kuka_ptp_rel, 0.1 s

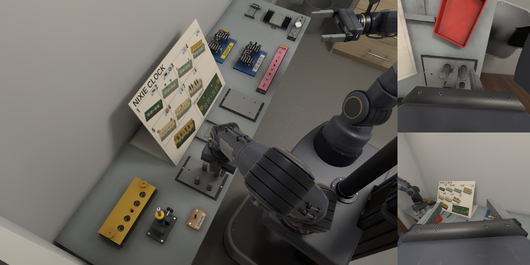R joints 41 -12 -20 125 68 89 52, 326 -315 1110, 76 64 -7, 64 -76 -5, 110. L joints 18 20 26 128 -42 45 -40, 339 203 845, 0 0 -100, -98 -17 0, 28. Torso joints 453. Camera 183 595 1759, 27 -44 -86, -80 -60 5

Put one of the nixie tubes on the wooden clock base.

L: PTP_REL {A1 -0.04, A2 0.01, A3 -0.04, A4 0.11, A5 -0.07, A6 -0.10, A7 0.11}
